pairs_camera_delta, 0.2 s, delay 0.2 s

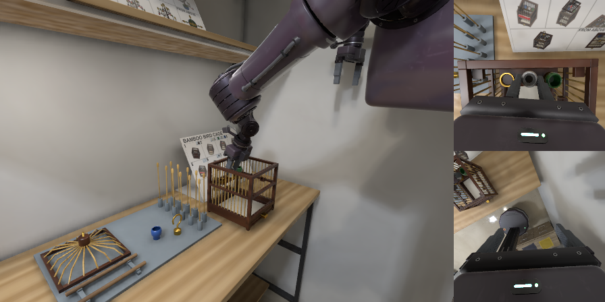R 463 -269 869, -4 96 27, 86 -10 50, 110. L 17 79 922, -29 82 49, 69 -17 70, 33. Base. Camera 487, 4 -96 -27

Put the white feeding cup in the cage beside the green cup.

R: position x=+0 y=+0 z=+0 | L: position x=-1 y=+4 z=+1 rotation rx=+0.1 ry=+0.0 rz=+0.0 grip=-6 | base forward=+0 left=+0 turn_left=+0.0
